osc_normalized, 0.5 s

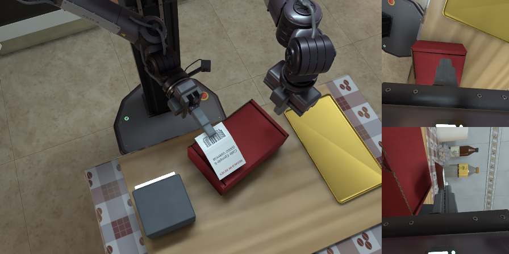R 357 29 150, 95 26 -14, 14 4 99, 0. L 356 205 157, 0 0 -100, 94 35 0, 0. Base. Camera 625 -102 840, -39 12 -91, 31 95 0

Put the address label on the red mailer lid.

[-0.079, 0.342, -0.030, -0.026, 0.092, 0.125, 1.00, 0.000, 0.003, -0.001, 0.000, 0.000, 0.000, 1.00, 0.000, 0.000, 0.000]
